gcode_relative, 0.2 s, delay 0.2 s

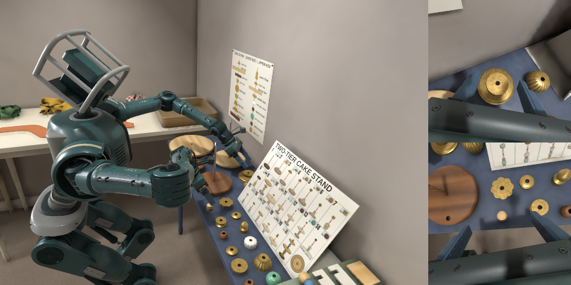R 427 -124 88, 45 12 -89, 23 -97 -1, 110. L 675 79 80, 60 -38 -71, -53 -85 1, 69. Base. Camera 230 -950 735, 24 86 -45, 97 -24 4

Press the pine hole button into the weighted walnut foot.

T1 G91 G1 X5.9 Y0.5 Z-13.4 A0.0 B0.0 C0.0 S70.0
T2 G91 G1 X5.9 Y-3.8 Z-17.0 A0.1 B0.0 C1.4 S68.6
